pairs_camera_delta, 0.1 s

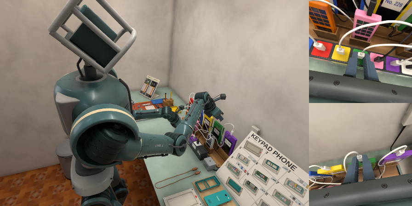R 375 84 957, 65 52 56, 32 48 -82, 11. L 209 162 1117, 66 50 56, 33 47 -82, 15. Base. Camera 1584, 3 -86 -51

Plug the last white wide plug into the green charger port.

R: position x=+2 y=+1 z=+2 rotation rx=-0.1 ry=-0.1 rz=+0.1 grip=-10 | L: position x=-2 y=+7 z=+4 rotation rx=-0.3 ry=-0.5 rz=+0.9 grip=-14
